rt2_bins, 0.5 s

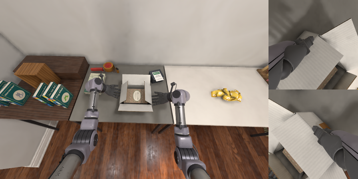R 580 -115 183, 7 99 -10, 31 -12 -94, 31, tips 56 104 75, 30 143 97, 5 156 99, -20 145 98, -44 120 88. L 639 90 184, -1 -99 -10, -32 -9 94, 30, tips 56 -104 74, 30 -143 97, 5 -156 100, -20 -145 98, -44 -123 85. Base. Head 0 58. Camera 229 0 837, 53 0 -85, 0 -100 0

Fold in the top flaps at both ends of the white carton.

0 106 138 128 128 128 103 178 128 128 128 128 128 128 128 127 129 128 128 128 128 128 128 130 124 128 130 128 104 178 128 128 128 128 128 128 128 129 128 128 128 128 128 128 128 128 128 128 128 128
